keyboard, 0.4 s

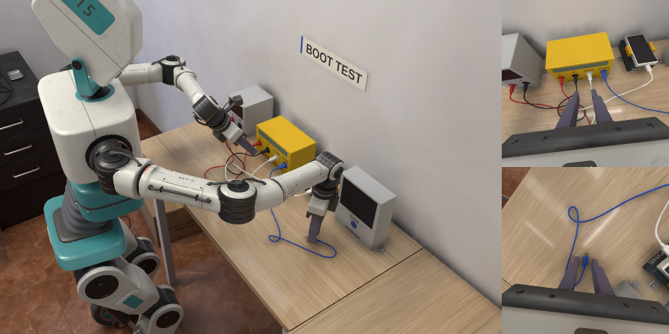R 179 1083 1005, -8 100 -1, 37 4 93, 30. L -8 996 1309, 49 81 32, 55 0 -83, 30. Base. Camera 1109, 0 63 77, 100 0 0

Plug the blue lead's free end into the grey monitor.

R> a1 f12
